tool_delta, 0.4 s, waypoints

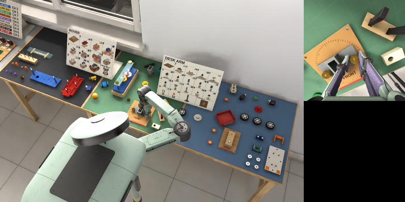R -91 1635 1046, 0 100 0, 56 0 -83, 23. Base. Camera 1669, -3 82 57, 100 3 0

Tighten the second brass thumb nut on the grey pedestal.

R500500500500500600490 B500500500
